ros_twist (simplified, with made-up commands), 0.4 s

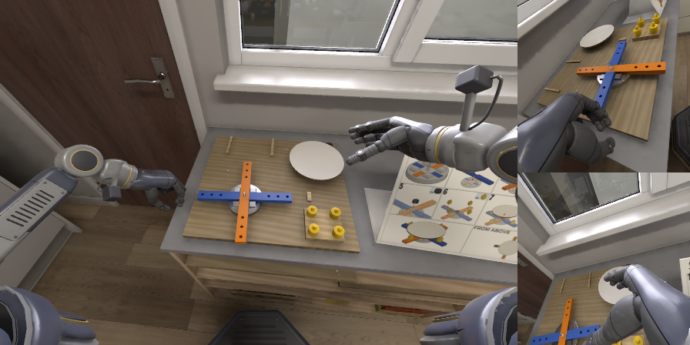R 440 -203 309, 21 77 -60, 92 -36 -14, 96, tips 15 -12 123, 21 106 124, 4 106 125, -13 107 122, -28 104 102. L 419 250 96, -18 -10 -98, -62 78 3, 17, tips 16 -32 124, 23 -64 125, 6 -63 124, -10 -40 66, -21 -39 59. Base. Head 0 50. Camera 110 0 605, 65 0 -76, 0 -100 0

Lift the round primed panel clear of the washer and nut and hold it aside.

right_twist: {linear: {x: 0.000, y: 0.000, z: 0.000}, angular: {x: 0.00, y: 0.00, z: 0.00}}
right_gripper: {position: 0.096}
right_thumb: {thumb_x: 0.000, thumb_y: 0.000, thumb_z: 0.000}
right_index: {index_x: 0.000, index_y: 0.000, index_z: 0.000}
right_middle: {middle_x: 0.000, middle_y: 0.000, middle_z: 0.000}
right_ring: {ring_x: 0.000, ring_y: 0.000, ring_z: 0.000}
right_little: {little_x: 0.000, little_y: 0.000, little_z: 0.000}
left_twist: {linear: {x: 0.049, y: -0.090, z: 0.001}, angular: {x: -0.10, y: 0.32, z: 0.63}}
left_gripper: {position: 0.017}
left_thumb: {thumb_x: -0.003, thumb_y: 0.024, thumb_z: 0.009}
left_index: {index_x: 0.002, index_y: -0.007, index_z: 0.003}
left_middle: {middle_x: 0.000, middle_y: -0.010, middle_z: 0.006}
left_ring: {ring_x: -0.002, ring_y: 0.000, ring_z: 0.005}
left_little: {little_x: -0.001, little_y: 0.000, little_z: 0.005}
cmd_vel: {linear: {x: 0.000, y: 0.000}, angular: {z: 0.000}}
head: {pan: 0.00, tilt: 0.00}
